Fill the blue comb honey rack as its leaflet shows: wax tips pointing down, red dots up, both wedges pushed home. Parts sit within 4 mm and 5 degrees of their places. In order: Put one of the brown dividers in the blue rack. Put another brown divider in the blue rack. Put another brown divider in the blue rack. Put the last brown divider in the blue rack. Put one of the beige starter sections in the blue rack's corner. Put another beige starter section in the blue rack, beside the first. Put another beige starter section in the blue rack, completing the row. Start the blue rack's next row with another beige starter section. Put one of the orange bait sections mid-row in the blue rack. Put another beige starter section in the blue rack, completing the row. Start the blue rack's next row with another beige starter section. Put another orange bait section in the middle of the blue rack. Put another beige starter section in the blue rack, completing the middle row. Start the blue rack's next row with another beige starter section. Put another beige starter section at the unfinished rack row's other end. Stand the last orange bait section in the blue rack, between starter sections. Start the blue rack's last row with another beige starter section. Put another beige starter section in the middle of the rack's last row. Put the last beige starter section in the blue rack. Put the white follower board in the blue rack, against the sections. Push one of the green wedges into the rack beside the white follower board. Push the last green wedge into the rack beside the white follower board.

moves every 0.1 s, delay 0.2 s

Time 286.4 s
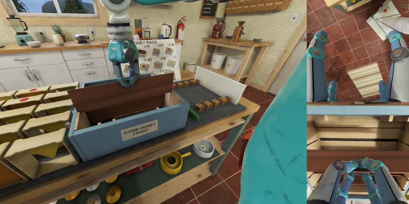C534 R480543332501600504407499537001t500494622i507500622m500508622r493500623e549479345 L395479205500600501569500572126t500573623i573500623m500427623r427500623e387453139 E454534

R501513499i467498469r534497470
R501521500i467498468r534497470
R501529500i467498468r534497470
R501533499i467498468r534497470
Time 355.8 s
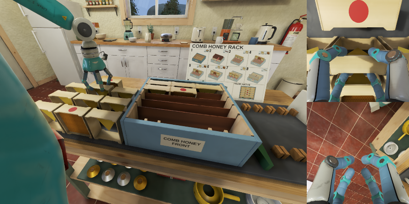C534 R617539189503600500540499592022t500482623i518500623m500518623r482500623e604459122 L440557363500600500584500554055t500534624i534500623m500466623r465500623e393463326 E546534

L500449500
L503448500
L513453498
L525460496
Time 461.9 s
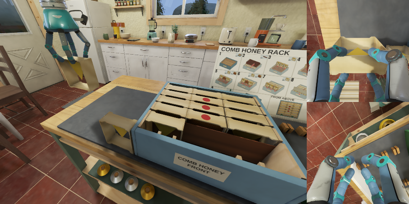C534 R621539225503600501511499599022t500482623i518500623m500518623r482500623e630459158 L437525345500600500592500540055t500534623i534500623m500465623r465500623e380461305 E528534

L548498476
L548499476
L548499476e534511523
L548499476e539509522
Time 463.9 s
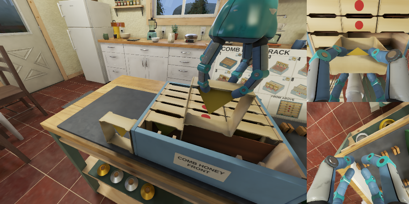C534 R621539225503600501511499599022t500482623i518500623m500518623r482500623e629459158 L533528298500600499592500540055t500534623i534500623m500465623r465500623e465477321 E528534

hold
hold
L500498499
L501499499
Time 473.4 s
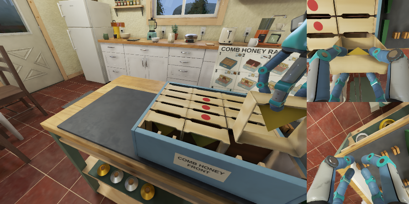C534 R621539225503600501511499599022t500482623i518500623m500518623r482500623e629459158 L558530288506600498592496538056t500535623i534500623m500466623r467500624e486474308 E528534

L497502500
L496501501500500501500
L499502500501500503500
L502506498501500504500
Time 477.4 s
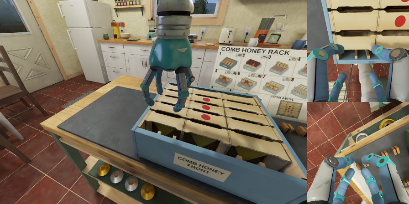C534 R621539225503600501511499599022t500482623i518500623m500518623r482500623e629459158 L503539307501600499592500538068t500541623i541500623m500459623r459500623e431474327 E528534

L469499510
L480499506
L491499503
hold
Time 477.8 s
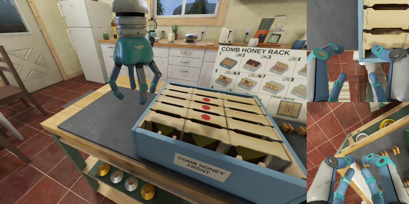C534 R621539225503600501511499599022t500482623i518500623m500518623r482500623e630459158 L487539312500600499592500538068t500541623i541500623m500459623r459500623e416472325 E528534

hold
B499500503
L499498499 B498500512
L499498499 B497500527
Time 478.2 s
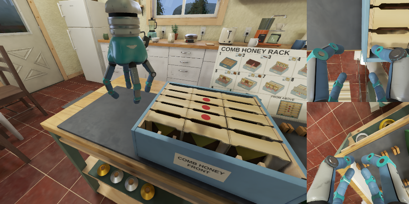C534 R621539225503600501511499599022t500482623i518500623m500518623r482500623e629459158 L486539313500600499592500538068t500541623i541500623m500459623r459500623e416472325 E528534

R499498500 B495500540
L498499499 B493501551
B491503561
R500499500 B490504569
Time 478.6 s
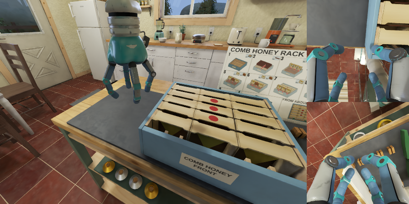C534 R621539226503600501511499599022t500482623i518500623m500518623r482500623e631459161 L486539313500600499592500538068t500541623i541500623m500459623r459500623e413472323 E528534

B490506577
B490507582
R499499501 L499499501 B489509584
B490511582
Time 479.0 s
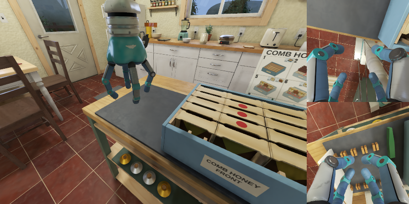C534 R621539226503600501511499599022t500482623i518500623m500518623r482500623e631459162 L485539313500600499592500538068t500541623i541500623m500459623r459500623e412472323 E528534

R500499499 B491513578
B493515571
B495517563
L500499500 B497518549
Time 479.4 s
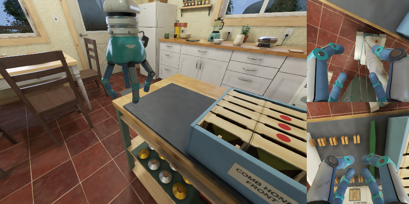C534 R621539226503600501511499599022t500482623i518500623m500518623r482500623e631459161 L485539313500600499592500538068t500541623i541500623m500459623r459500623e413472323 E528534

R500499499 B500519533
R500499499 L501499500
R500499500 L501500501
hold
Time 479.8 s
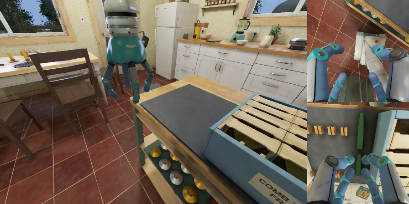C534 R621539226503600501511499599022t500482623i518500623m500518623r482500623e630459159 L485538313500600499592500538068t500541623i541500623m500459623r459500623e415472325 E528534

R499498496
hold
R500499500
hold
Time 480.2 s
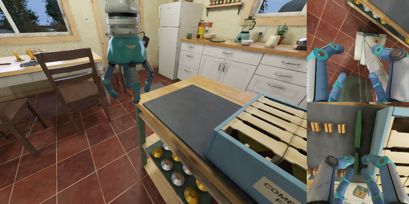C534 R621539225503600501511499599022t500482623i518500623m500518623r482500623e630459158 L485539313500600499592500538068t500541623i541500623m500459623r459500623e416472326 E528534

hold
hold
hold
B500500500 E496500
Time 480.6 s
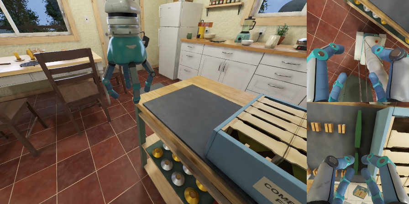C534 R621539225503600501511499599022t500482623i518500623m500518623r482500623e629459158 L485539313500600499592500538068t500541623i541500623m500459623r459500623e415472325 E528534

E479500
E450500
E417500
R501499500 E388500
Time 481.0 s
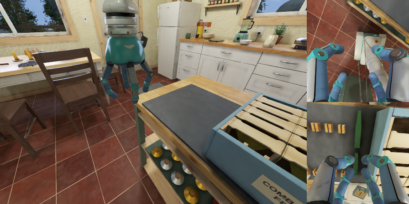C534 R621539231503600501506499600022t500482623i518500623m500518623r482500623e633459165 L481539312500600499590500543068t500541623i541500623m500459623r459500623e411472321 E526534

L501499500 E366500
E353500
E350500
E359500
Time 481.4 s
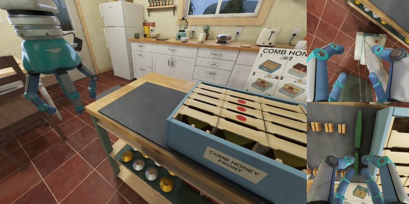C534 R603539288502600502458499591022t500482623i518500623m500518623r482500623e645459234 L442539293500600499560500580068t500541623i541500623m500459623r459500623e375472268 E498534

E378500
E405500
E440500
R500499499 L500499498
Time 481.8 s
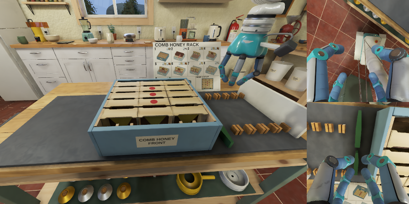C534 R548539335501600503414499551022t500482623i518500623m500518623r482500623e613459314 L412539248501600500503500600068t500541623i541500623m500459623r459500623e372472190 E463534

L500499499
hold
hold
hold
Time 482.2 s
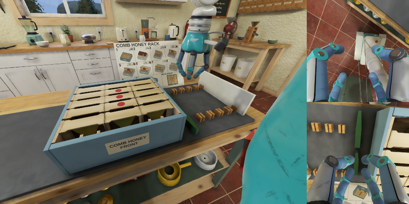C534 R531539341500600503407499538022t500482623i518500623m500518623r482500623e598459331 L410539234501600500488500599068t500541623i541500623m500459623r459500623e379472171 E454534

hold
R506499504500505500500t500498500i501500500m500501500r499500500
R512500509500510500500t500491500i509500500m500509500r492500500
R518501512500514500500
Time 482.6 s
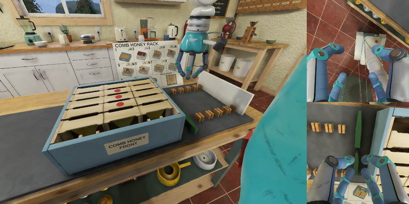C534 R531539342500600503408499538022t500482623i518500623m500518623r482500623e598459330 L410539234501600500488500599068t500541623i541500623m500459623r459500623e379472170 E454534

R521501514500517500500i507500500r493500500
R522501516500518501500
R522502516500518501500
R522501516500518500500
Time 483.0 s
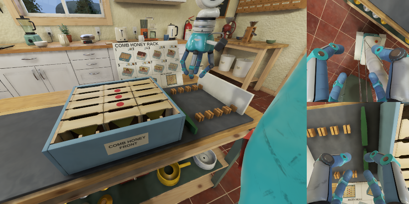C534 R539540348501600503419499558039t500474623i526500623m500526623r475500623e602455327 L410539234501600500488500599068t500541623i541500623m500459623r459500623e379472170 E454534

R522501516499517500500
R522501516500517500500
R522502515500518500500
R523502515500518500500
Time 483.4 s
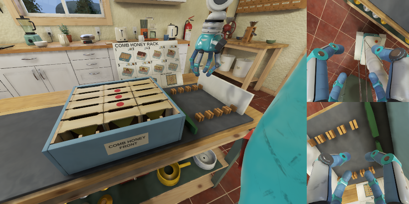C534 R548541355500600502437499578040t500473623i526500623m500527623r474500623e605452323 L410539234501600500488500599068t500541623i541500623m500459623r459500623e379472170 E454534

R522501516500518500500
R522501516500518500500
R522501516500518500500
R522501516500518501500
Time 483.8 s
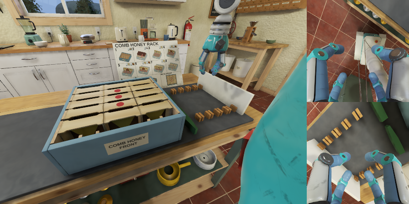C534 R558542362501600502461499592040t500473623i526500623m500527623r474500623e606451322 L410539234501600500488500599068t500541623i541500623m500459623r459500623e379472170 E454534

R522501515500518501500
R522501515500517500500
R522502516500517500500
R522502516500518500500
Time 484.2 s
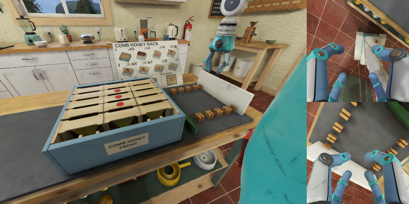C534 R568543369500600501488499599040t500473623i526500623m500527623r474500623e607451321 L410539234501600500488500599068t500541623i541500623m500459623r459500623e379472170 E454534

R522502516500518500500
R521501515500518500500
R520501514500518500500
R518501512500517500500
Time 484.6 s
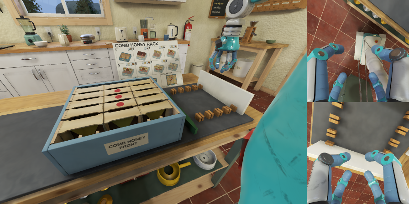C534 R578544376500600501516499599040t500473623i526500623m500527623r474500623e606452322 L410539234501600500488500599068t500541623i541500623m500459623r459500623e379472170 E454534

R515503510500516500500
R513508509500512500500
R512513509500507500500
R509515507500504500500
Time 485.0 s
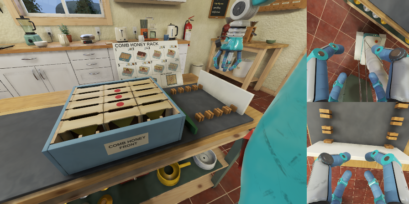C534 R585546381500600500540500592040t500473623i526500623m500527623r474500623e606455324 L410539234501600500488500599068t500541623i541500623m500459623r459500623e379472170 E454534

R505515503
R502509500
hold
hold
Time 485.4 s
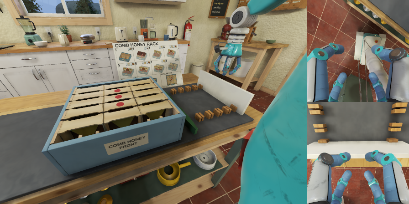C534 R588553384500600500545500590040t500473623i526500623m500527623r474500623e604459326 L410539234501600500488500599068t500541623i541500623m500459623r459500623e379472170 E454534

hold
R501502499500499500500
R500507498
R500514499
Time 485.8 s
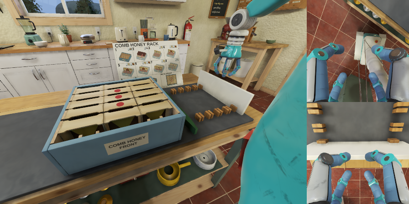C534 R588553384500600500544500590040t500473623i526500623m500527623r474500623e604459326 L410539234501600500488500599068t500541623i541500623m500459623r459500623e379472170 E454534

R500518500
R500516499
R501510499
R501504500
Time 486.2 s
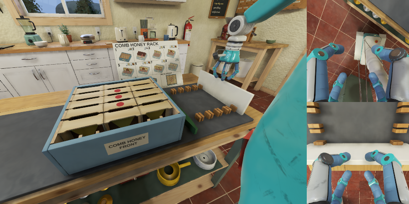C534 R588560383500600500544500590040t500473623i526500623m500527623r474500623e603463328 L410539234501600500488500599068t500541623i541500623m500459623r459500623e379472170 E454534

hold
R500499499
Rt500504500i496500500m500495500r505500500
Rt500505500r506500500
